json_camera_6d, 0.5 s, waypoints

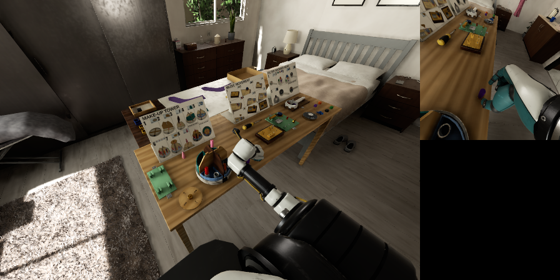R 210 87 812, -11 47 87, 92 -29 27, 26, tips 15 19 124, 15 76 126, 6 44 74, -9 40 66, -21 39 59. Base. Head -34 43. Camera 743, -3 -73 -69
{"arm": {"position": [0.210, 0.087, 0.812], "rotation": [-0.380, -0.831, 0.406, 0.919, -0.289, 0.268], "gripper": 0.026, "thumb": [0.015, 0.019, 0.124], "index": [0.015, 0.076, 0.126], "middle": [0.006, 0.044, 0.074], "ring": [-0.009, 0.040, 0.066], "little": [-0.021, 0.039, 0.059]}, "base": [0.000, 0.000, 0.000], "head": [-0.600, 0.749]}

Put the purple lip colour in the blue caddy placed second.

{"arm": {"position": [0.218, 0.113, 0.856], "rotation": [-0.382, -0.832, 0.402, 0.919, -0.293, 0.265], "gripper": 0.026, "thumb": [0.015, 0.019, 0.124], "index": [0.015, 0.075, 0.125], "middle": [0.006, 0.044, 0.074], "ring": [-0.010, 0.040, 0.066], "little": [-0.020, 0.039, 0.059]}, "base": [0.000, 0.000, 0.000], "head": [-0.600, 0.750]}
